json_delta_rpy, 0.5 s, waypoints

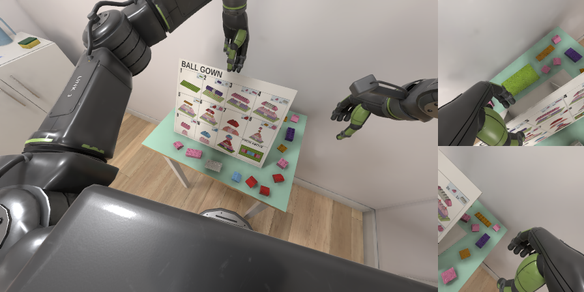R 432 -237 978, 0 0 -100, 100 0 0, 54, tips 14 12 124, 21 81 125, 4 81 125, -12 82 122, -27 84 109. L 552 94 1029, -48 9 -87, -86 17 49, 51, tips 15 -14 125, 24 -80 125, 7 -80 125, -10 -40 66, -21 -39 60. Base. Head 15 58. Camera 89 16 1294, 51 14 -85, 26 -96 0

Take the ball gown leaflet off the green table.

{"right": {"position": {"x": 0.0, "y": 0.4, "z": 0.1}, "rotation": {"roll": -0.1, "pitch": 0.0, "yaw": 0.0}, "thumb": {"thumb_x": 0.0, "thumb_y": -0.3, "thumb_z": 0.0}, "index": {"index_x": 0.0, "index_y": -0.6, "index_z": 0.1}, "middle": {"middle_x": 0.0, "middle_y": -0.4, "middle_z": 0.1}, "ring": {"ring_x": -0.1, "ring_y": 0.1, "ring_z": 0.0}, "little": {"little_x": 0.1, "little_y": -0.4, "little_z": 0.0}}, "left": {"position": {"x": -15.0, "y": 5.9, "z": -30.4}, "rotation": {"roll": 0.0, "pitch": 0.0, "yaw": 0.3}, "grip": 0.38, "thumb": {"thumb_x": 0.1, "thumb_y": -7.1, "thumb_z": 0.0}, "index": {"index_x": 0.0, "index_y": 9.3, "index_z": 0.0}, "middle": {"middle_x": 0.0, "middle_y": 9.4, "middle_z": 0.0}, "ring": {"ring_x": -0.1, "ring_y": 0.0, "ring_z": 0.1}, "little": {"little_x": 0.2, "little_y": 0.0, "little_z": 0.1}}}
